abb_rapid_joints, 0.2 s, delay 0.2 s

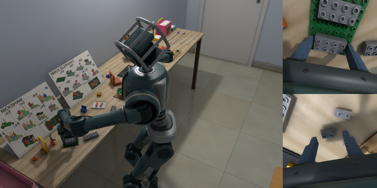R joints 109 132 -114 74 -100 77 -75, 23 -724 50, 0 -1 -100, -35 94 -1, 54. L joints 83 15 -110 75 89 -68 -14, 505 65 30, 0 1 -100, -97 -26 0, 70. Torso joints 402. Base. Camera 36 1194 1194, 1 -81 -59, -100 0 -2
T_ROB_R: MoveAbsJ [109.4,132.0,-113.7,73.6,-100.5,77.3,-75.2], vmax, fine, tool0;
T_ROB_R: g_MoveTo 53.6;
T_ROB_L: MoveAbsJ [83.3,15.4,-110.1,74.6,89.0,-67.7,-14.3], vmax, fine, tool0;
T_ROB_L: g_MoveTo 69.6;
Set_torso [401.7];
Set_base [0.0,0.0,0.0];

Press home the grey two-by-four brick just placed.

T_ROB_L: MoveAbsJ [84.7,16.1,-109.1,76.0,90.0,-69.4,-14.2], vmax, fine, tool0;
Set_base [-0.1,0.0,0.0];
